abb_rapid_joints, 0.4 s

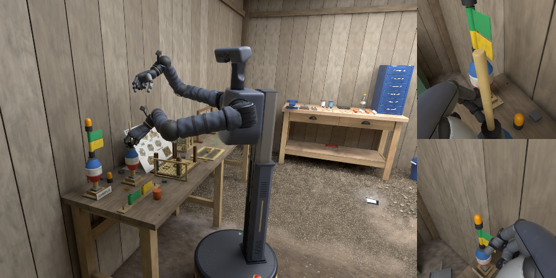R joints 98 40 -59 106 -101 78 -94, 539 -55 1295, 5 64 -77, 100 -8 0, 33, tips 15 14 124, 15 79 125, 7 44 74, -10 40 66, -21 39 60. L joints 77 1 -85 82 31 -95 135, 617 -90 996, 36 -34 -87, -68 -74 0, 38, tips 15 -20 125, 24 -73 125, 6 -73 125, -10 -41 65, -21 -39 60. Torso joints 719. Base. Camera 376 1264 1428, -14 -95 -29, -99 14 2
T_ROB_R: MoveAbsJ [97.7,40.2,-58.9,106.1,-101.1,78.2,-94.0], vmax, fine, tool0;
T_ROB_R: g_MoveTo 32.9;
T_ROB_R: Set_thumb [14.9,13.6,124.1];
T_ROB_R: Set_index [15.3,79.2,125.4];
T_ROB_R: Set_middle [6.5,43.8,74.2];
T_ROB_R: Set_ring [-9.7,40.1,66.2];
T_ROB_R: Set_little [-21.1,38.8,59.7];
T_ROB_L: MoveAbsJ [77.4,0.8,-85.3,81.7,30.8,-94.6,134.6], vmax, fine, tool0;
T_ROB_L: g_MoveTo 38.3;
T_ROB_L: Set_thumb [15.0,-20.0,124.8];
T_ROB_L: Set_index [23.9,-73.3,125.3];
T_ROB_L: Set_middle [6.5,-73.2,125.2];
T_ROB_L: Set_ring [-9.5,-40.6,65.5];
T_ROB_L: Set_little [-21.0,-38.7,59.7];
Set_torso [718.7];
Set_base [0.0,0.0,0.0];

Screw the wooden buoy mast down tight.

T_ROB_R: Set_thumb [14.3,14.2,124.1];
T_ROB_R: Set_index [15.3,79.4,125.4];
T_ROB_R: Set_middle [6.5,43.9,74.0];
T_ROB_R: Set_ring [-9.7,40.1,65.9];
T_ROB_R: Set_little [-20.9,38.8,59.7];
T_ROB_L: MoveAbsJ [77.4,0.7,-85.3,81.4,30.8,-94.4,134.4], vmax, fine, tool0;
T_ROB_L: g_MoveTo 23.2;
T_ROB_L: Set_thumb [15.1,-29.4,124.8];
T_ROB_L: Set_index [23.9,-65.8,125.3];
T_ROB_L: Set_middle [6.4,-65.4,125.2];
T_ROB_L: Set_ring [-9.6,-40.8,64.9];
T_ROB_L: Set_little [-20.7,-38.7,59.7];
